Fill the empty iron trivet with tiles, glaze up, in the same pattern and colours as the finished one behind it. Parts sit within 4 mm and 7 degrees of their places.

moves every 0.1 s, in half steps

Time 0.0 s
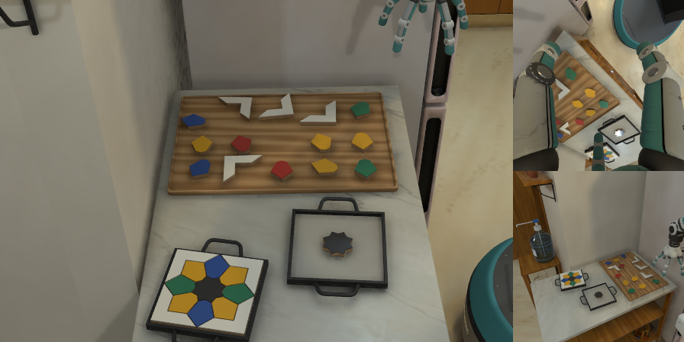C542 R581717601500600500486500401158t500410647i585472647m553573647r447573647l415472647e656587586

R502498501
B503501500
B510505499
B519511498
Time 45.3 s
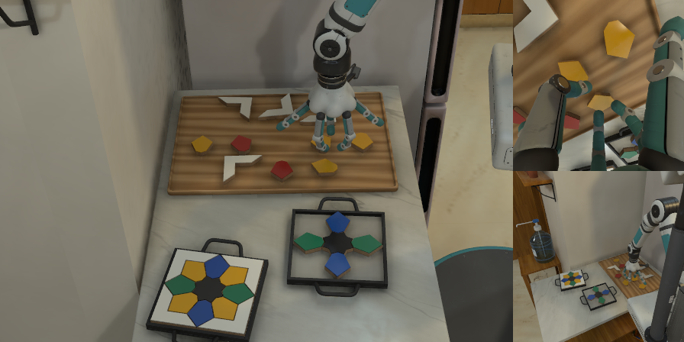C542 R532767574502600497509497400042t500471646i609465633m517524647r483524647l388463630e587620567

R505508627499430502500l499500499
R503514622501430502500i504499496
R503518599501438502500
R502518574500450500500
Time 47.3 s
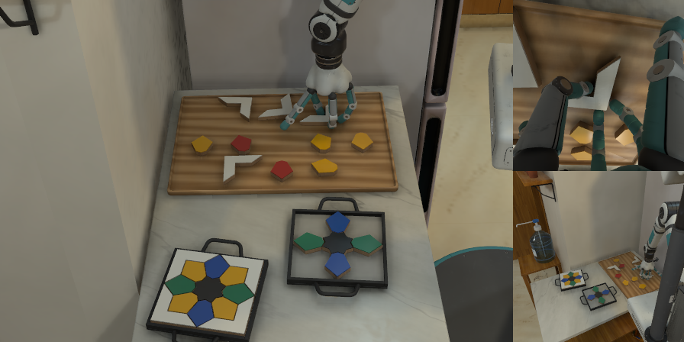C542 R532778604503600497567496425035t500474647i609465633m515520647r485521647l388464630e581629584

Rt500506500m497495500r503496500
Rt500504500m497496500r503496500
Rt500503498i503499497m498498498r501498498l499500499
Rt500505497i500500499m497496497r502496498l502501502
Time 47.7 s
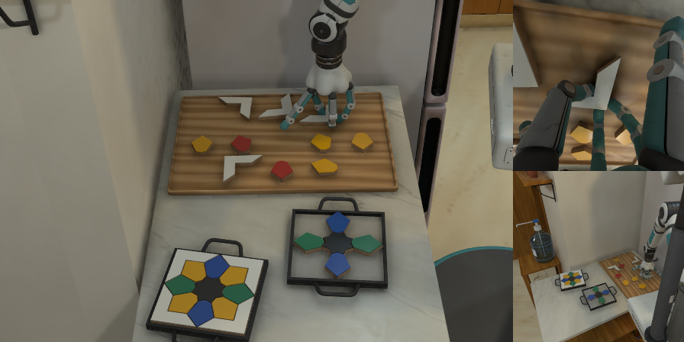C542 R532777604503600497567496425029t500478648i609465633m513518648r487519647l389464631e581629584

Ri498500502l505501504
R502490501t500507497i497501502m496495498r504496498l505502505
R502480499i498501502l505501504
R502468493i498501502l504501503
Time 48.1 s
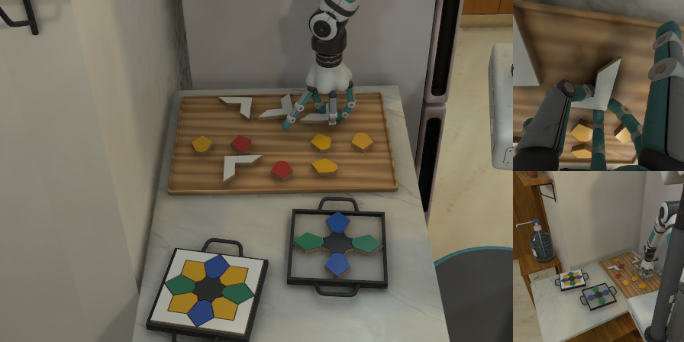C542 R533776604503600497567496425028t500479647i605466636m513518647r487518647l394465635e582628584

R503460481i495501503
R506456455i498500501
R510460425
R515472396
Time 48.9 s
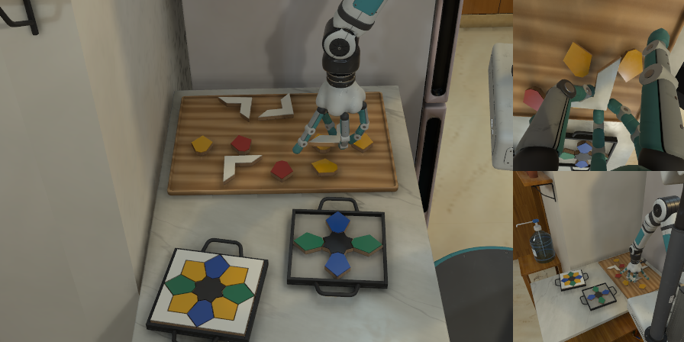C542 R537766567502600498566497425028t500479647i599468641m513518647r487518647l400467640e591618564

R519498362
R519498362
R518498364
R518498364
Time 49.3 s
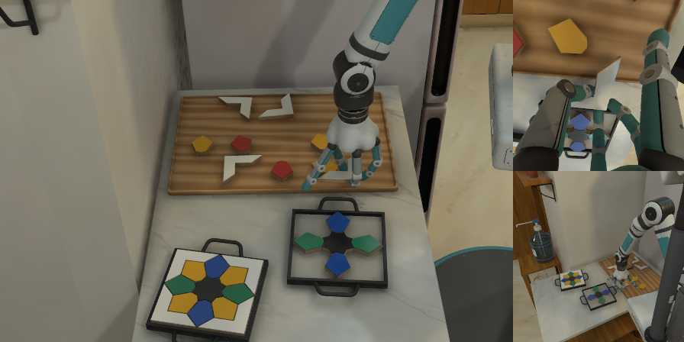C542 R541766538502600498566497425028t500479647i599468641m513518647r487518647l400467640e592617550

R517498362498502501500
R517500362
R517502362
R519508366
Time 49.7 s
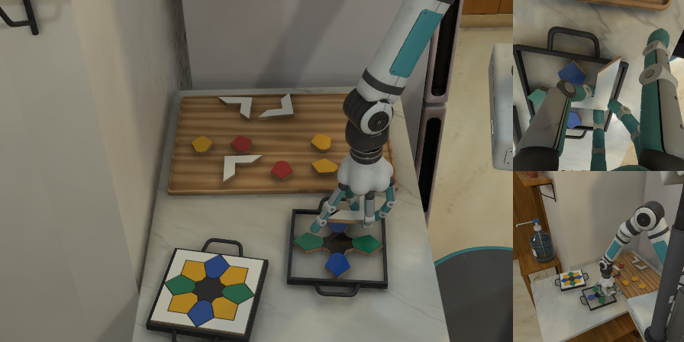C542 R544766509502600498565497424028t500479647i599468641m513518647r487518647l400467640e594619536

R517514375
R513518397
R510518425498502499500
R507514457
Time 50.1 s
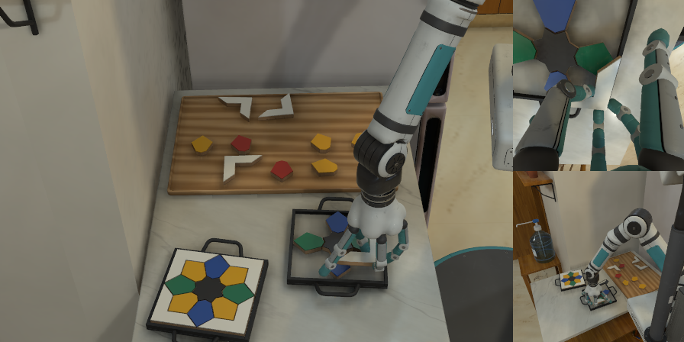C542 R547770486502600498565497424028t500479647i599468641m513518647r487518647l400467640e593625524

R503510481
hold
hold
hold
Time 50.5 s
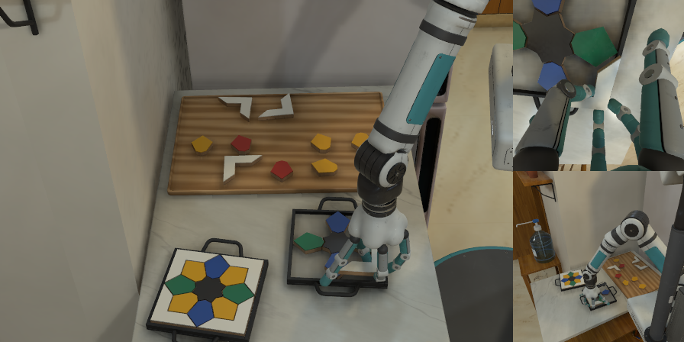C542 R547772483503600497565496424028t500479647i599468641m513518647r487518647l400467640e592626523

hold
hold
R502500501500498500500
R504502499499498498500
R504506499
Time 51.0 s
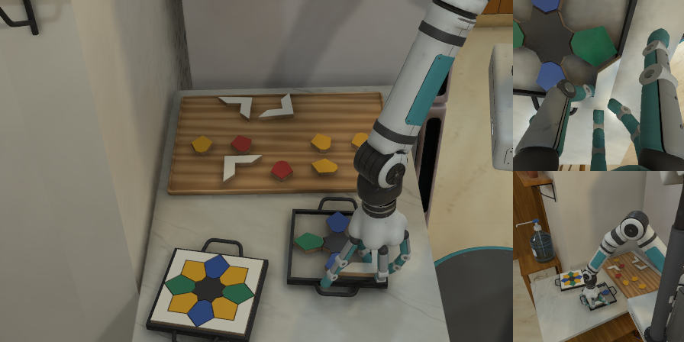C542 R547772483504600497565495424028t500479647i599468641m513518647r487518647l400467640e592626522

R502508501
R499504504
R497500505
R499500504
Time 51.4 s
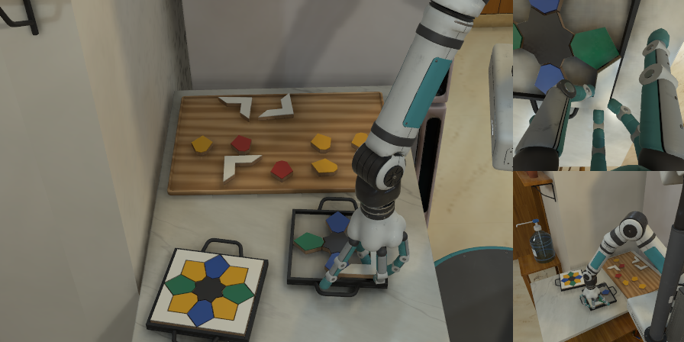C542 R547774484504600497565495424028t500479647i599468641m513518647r487518647l400467640e591627522

R501504502
R502502501t500505498i504499497m495495497
hold
hold
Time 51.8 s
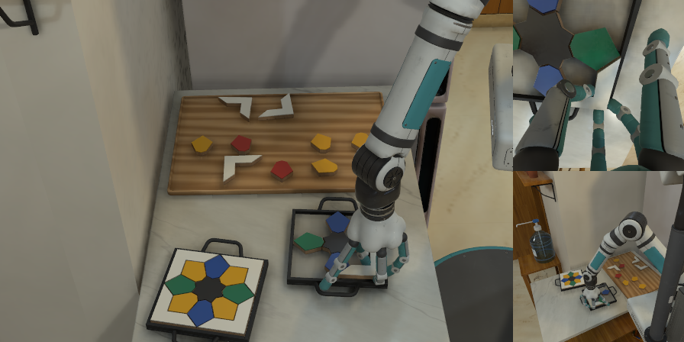C542 R547774484504600497565495424028t500478647i599468641m513518647r487518647l400467640e590628522

R504498499
Rt500504499i503499498m497496498r503497499l498500499
Rt500502499i501500499m499499499r501499499l499500500
Rt500500499i500499500m500501500r500501500
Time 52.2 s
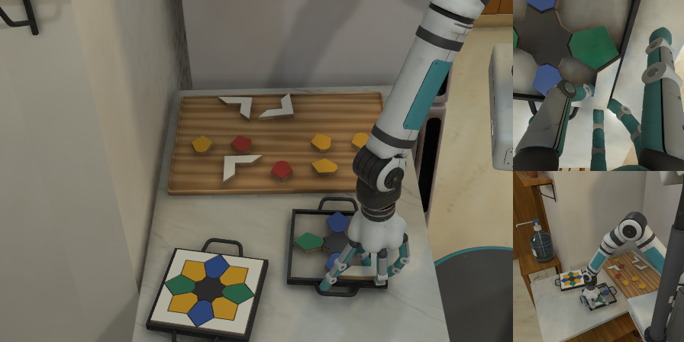C542 R547774483504600497565495424029t500478647i600467640m513518647r486518647l399467639e590628522

Rt500499500i499500501m500501500l501500500
Rt500499500m500501500r499501500
Rt500499500m501501500r499501500
Rt500497500i505499497m503503500r498503500l494498496
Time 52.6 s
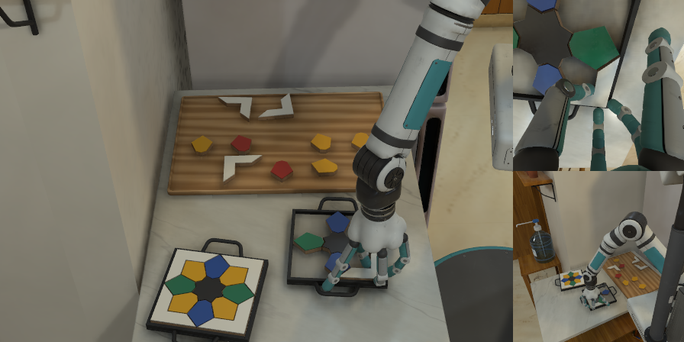C542 R547774483504600497565495424032t500477647i599467640m514519647r486520647l404469642e590628522

Rt500495500i509498494m504504500r497504500l492497494
Ri507498495r498503500l487496490
Ri505498496l491497493
Ri507498494
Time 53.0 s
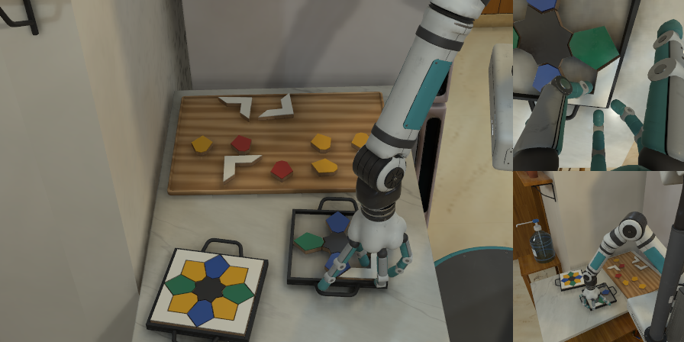C542 R547774483504600497565495424041t500472647i607465634m517523647r483523647l394465635e590628522

Ri506498495m500500499
Rl496499496
R502492501l496499496
R501486504
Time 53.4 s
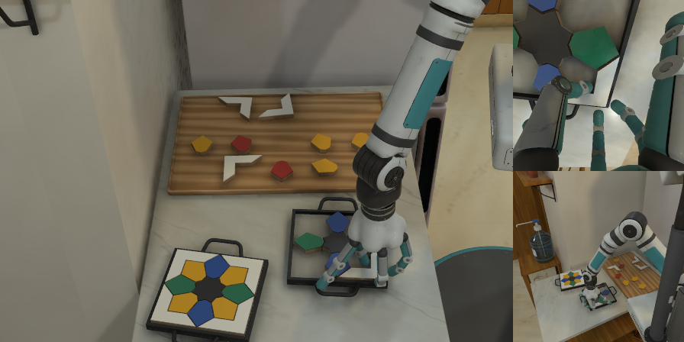C542 R547774483504600497565495424041t500472647i612464630m517522646r483523647l392465634e590627522

R499478511i501500499l495499495
R496474524500498500500t500499499m500501500
R487472551
R478474577500496500500
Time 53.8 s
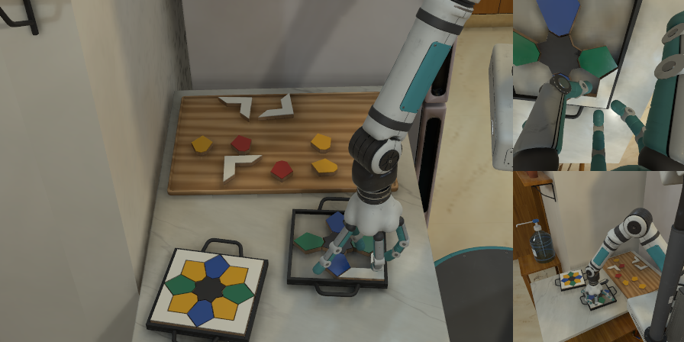C542 R545769491504600497566495425042t500471646i613464629m517523646r483523647l392465633e592624526

R469480604500496500500
R463490620500496500500
R461496629501496502500
R462498631502494501500
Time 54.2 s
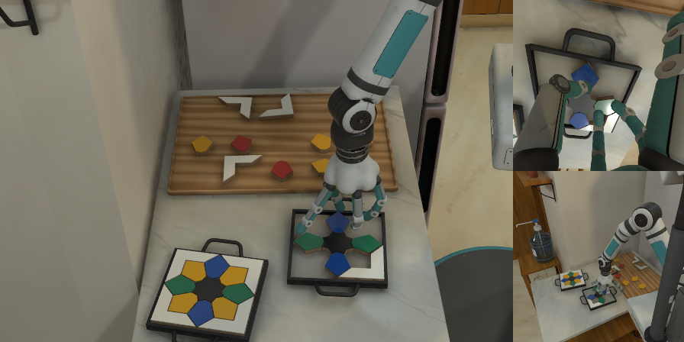C542 R537767516504600497569495427042t500471646i613464629m517523646r483523647l392465633e590621539

R462498631502494501500
R460498632
R460498632501496502500
R460498632502494501500
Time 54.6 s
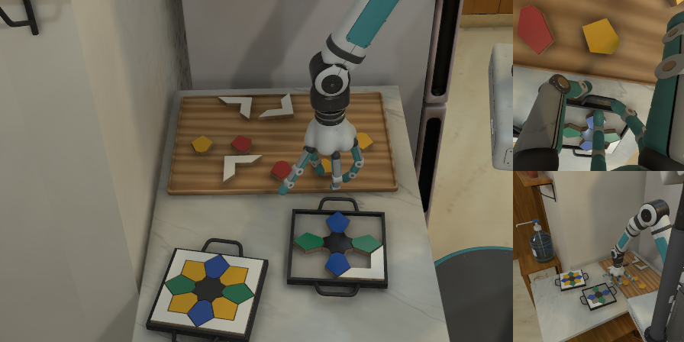C542 R528767544503600496571495430042t500471646i613464629m517523646r483523647l392465633e586621552

R462498631502494499500
R460500632502496499500
R460500632501496502500
R462500631502494501500
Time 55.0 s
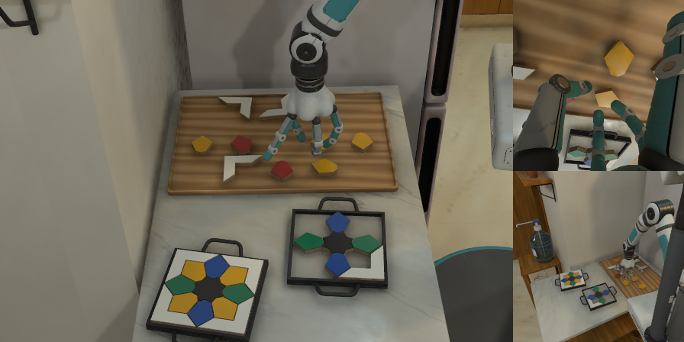C542 R520767572503600497574495433042t500471646i613464629m517523646r483523647l392465633e582624565

R460500632502494501500
R462502631
R463508627501496502500
R465514620501494502500
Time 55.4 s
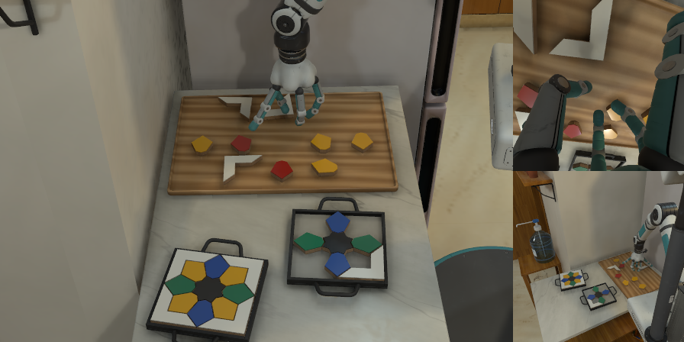C542 R511768599503600497576496435042t500471646i613464629m517523646r483523647l392465633e577630578

R471518597
R479518572502498499500
R489514541
R497508518502498501500
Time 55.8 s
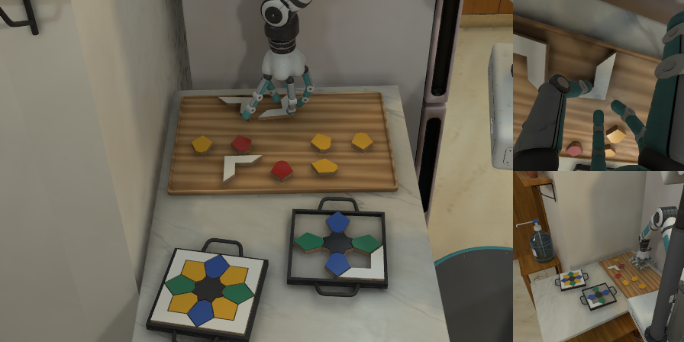C542 R507772612504600497577495437042t500471646i613464629m517523646r483523647l392465633e573638586

R499502504
hold
hold
hold
R502506499
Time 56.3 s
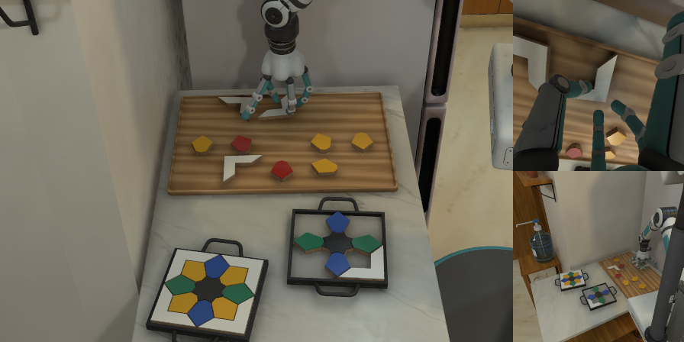C542 R507772613503600498578496437042t500471646i613464629m517523646r483523647l392465633e573638586

R502512499
R502520499
R502522501
R502518501
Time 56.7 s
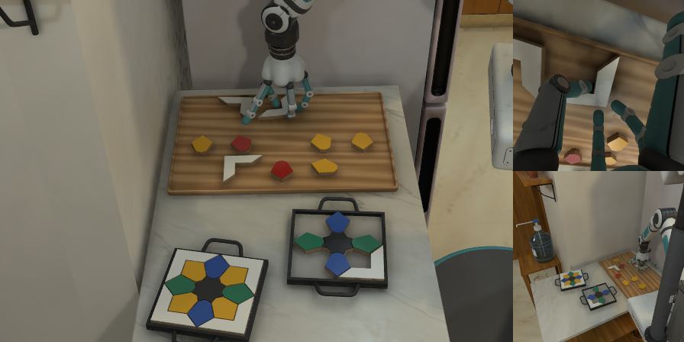C542 R507776613503600498578496437042t500471646i613464629m517523646r483523647l392465633e571641587

R502510499t500501500m499499500r502498499
Rt500504500m497496500r503495499
Rt500508500m495493500
R502498501t500509500m497496500r503496500
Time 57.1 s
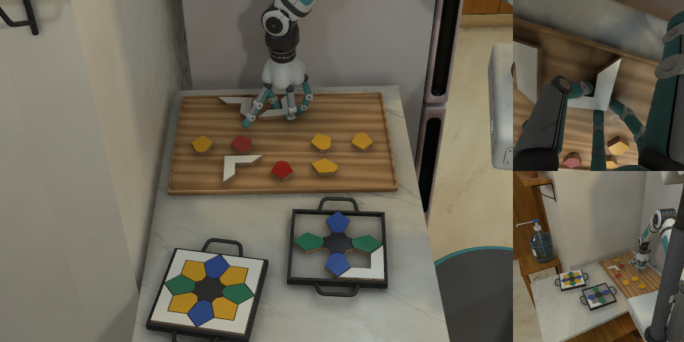C542 R507778612503600498578496437034t500474646i613464629m515520647r486520646l392465633e570641587

Rt500504500m497496500r503497500
Rt500499500m500499500r500501500
Rt500502498i498500502m498496498r502498498l497498497
Rt500505498i494502505m497496498r503497498l500499500
Rt500505498m497496498l502500502
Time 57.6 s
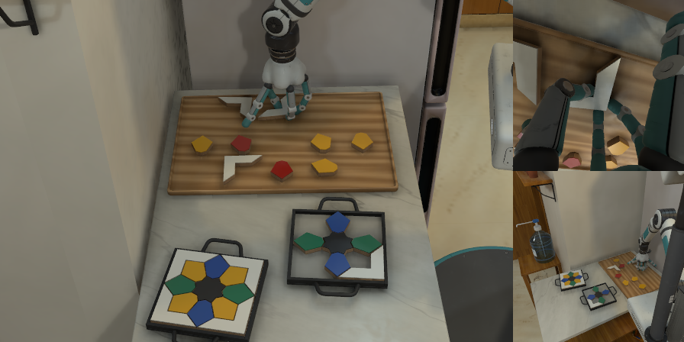C542 R507778613503600498578496437029t500478646i611464631m513518647r486518646l391465633e570641587

R502490499i494502505l503501503
R502480499i494502505l504502503
R502466493500504500500i494502505
R503458482500510500500i494502504l502501501
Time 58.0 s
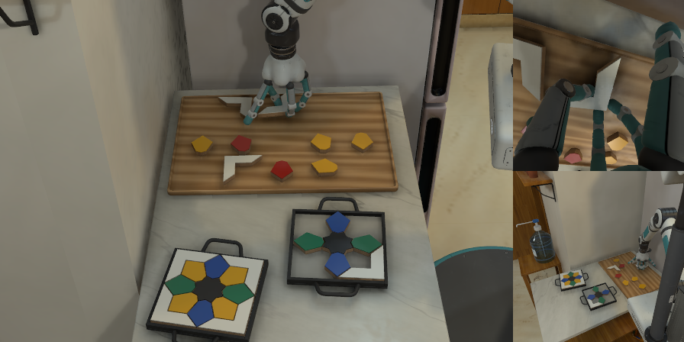C542 R507774612503600498577496436029t500478646i604466637m513518647r486518646l398467638e572639586

R503456458500522500500
R503460431500534500500
R504472401500542500500i496501502
R505484384500546500500
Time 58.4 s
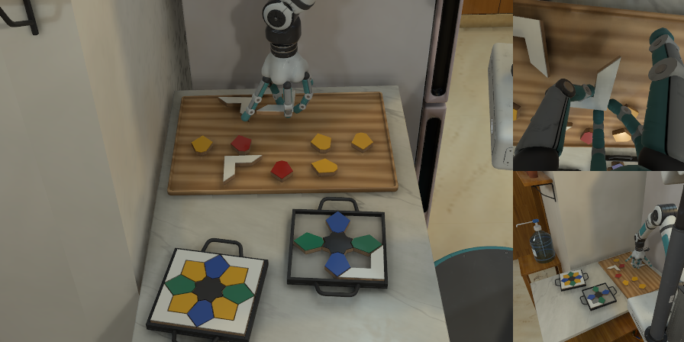C542 R507767598502600498561497421029t500478646i599468640m513518647r486518646l401468641e575632578

R506494374500548500500
R508498371501548502500
R508498371500548500500
R506496374500550500500
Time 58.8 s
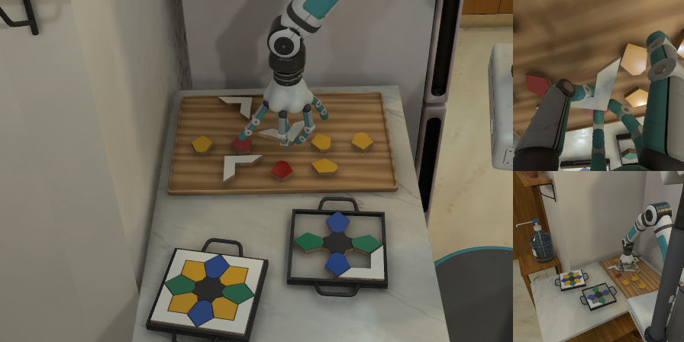C542 R508766571501600498530498405029t500478646i596469641m513518647r486518646l401468641e577628565

R506498374498550501500
R508500373498548501500
R506498374498548501500
R506496374499550502500
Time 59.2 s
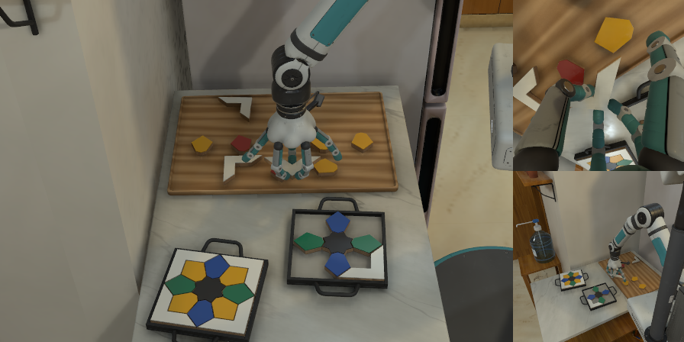C542 R509766544500600498494498400029t500478646i596469641m513518647r486518646l401468641e577628553

R506496374499550502500
R508498373498548501500
R509500375498548499500
R507502376498548501500
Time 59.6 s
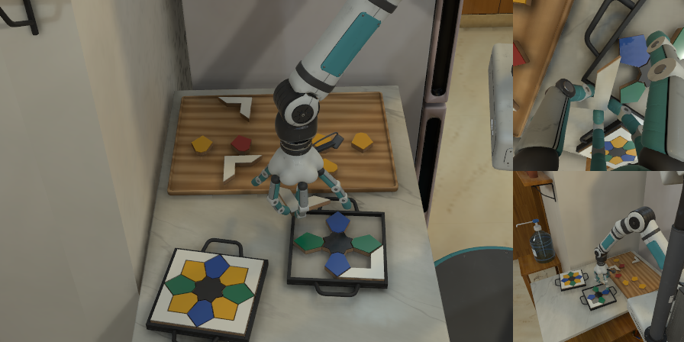C542 R511766516499600498459498409029t500478646i596469641m513518647r486518646l401468641e578630540

R505506378498548501500
R507512386496548501500
R505516407496542501500
R504516432498534501500
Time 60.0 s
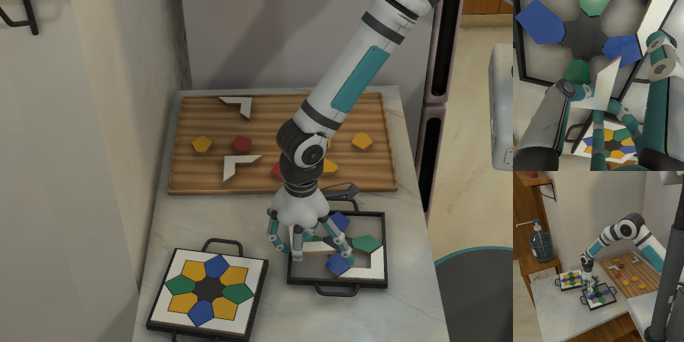C542 R511769492497600498431497427029t500478646i596469641m513518647r486518646l401468641e578635528

R504514462498522501500
R501508483498510501500
R501502498
hold
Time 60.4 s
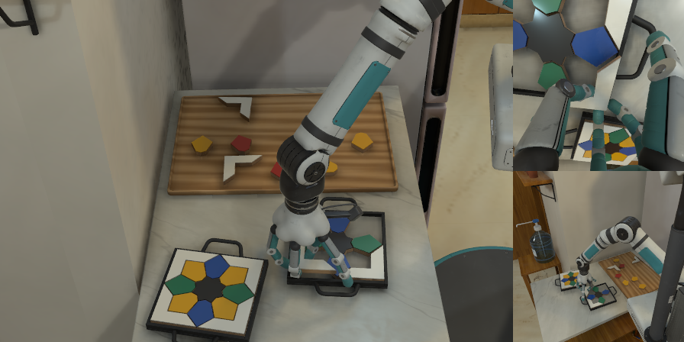C542 R511772486497600498424497435029t500478646i596469641m513518647r486518646l401468641e577638525

hold
hold
R500498500
R499500498
R500504500501500498500
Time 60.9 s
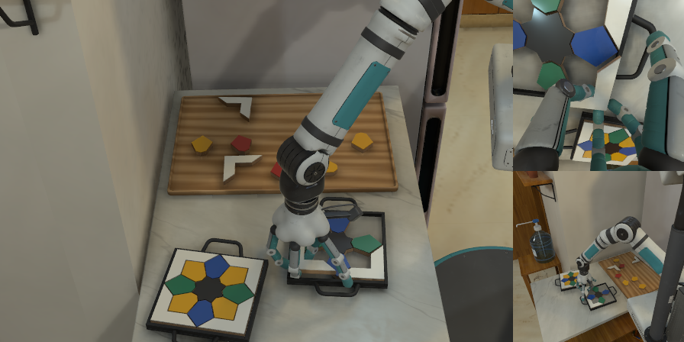C542 R511772486497600498424496435029t500478646i596469641m513518647r486518646l401468641e577638524

R501508502i499500501m497497498r502497498
R503506503500500500500
R505502503
R505498505
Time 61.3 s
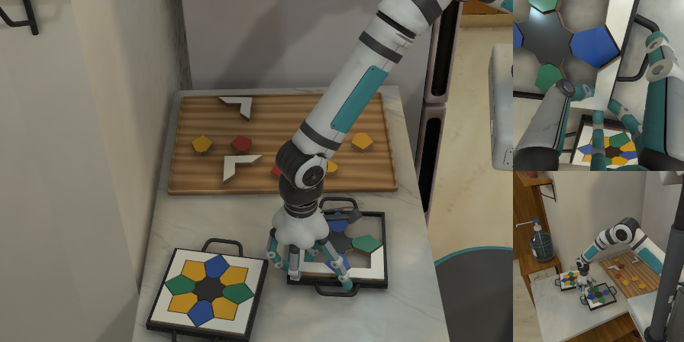C542 R511774486498600498424497435029t500478646i596469642m513518646r486518646l401468641e576639524

R505502503
R502502501
hold
hold
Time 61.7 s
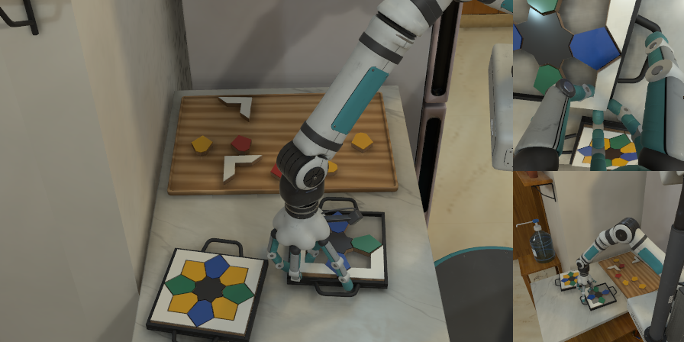C542 R512774486498600498424497435029t500478646i596469642m513518646r486518646l401468641e576640524

hold
Rt500502499m499498499r501499499l498499498
Rt500501500m500499500r500499500l499500500
Rt500499500m500501500r500501500
Rm501501500r500501500
Rt500499500m501501500r499501500
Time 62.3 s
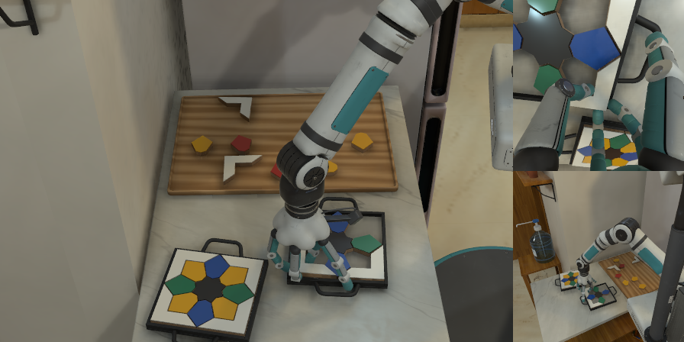C542 R512774486498600498424497435031t500477647i596469642m513519647r486519646l401468641e576640524

Rt500498500i501500499m501502500r499502500
Rt500495500i509497494m503504500r497504500l493497495
Ri513496491l491497493
Ri513496490r499502501
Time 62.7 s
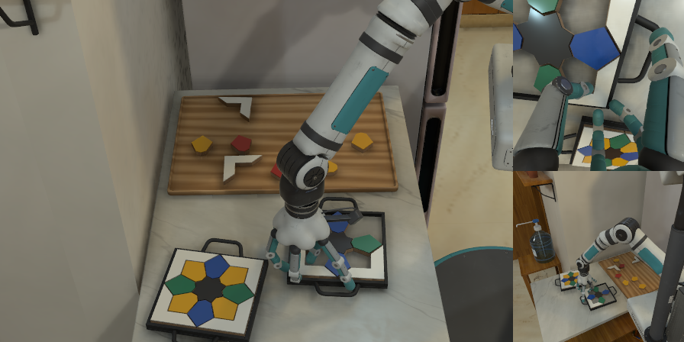C542 R512774486498600498424497435038t500473646i602467638m515522647r484522646l396466637e576640524

Ri509497493r500501501l493498494
R501496502i506498495l494498495
R501490502
R500482506500504500500l497499497
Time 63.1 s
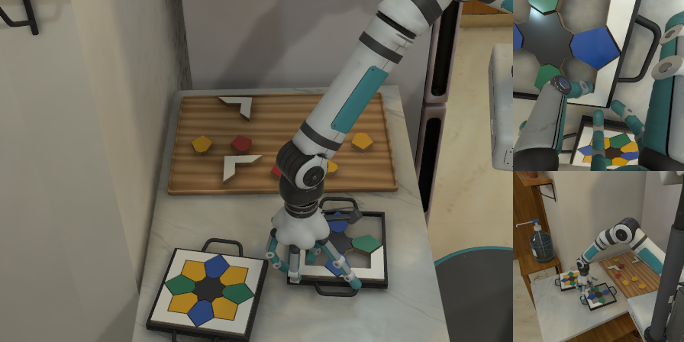C542 R511774486498600498424497435040t500472646i612463630m516523647r483523647l388464630e576639524

R497474513500510500500
R489472534500520500500t500499500r500501500l498499498
R476472561500536500500l497499497
R464478585500548500500
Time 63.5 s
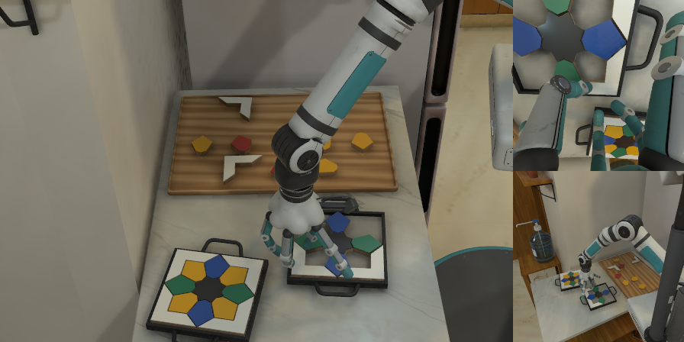C542 R508768493498600498415497447041t500471646i612463630m516523647r484523647l388464630e576636528

R455486606500554500500l499499499
R450492618500558500500l499499499
R449494620502560499500
R449496620502558499500l499500499
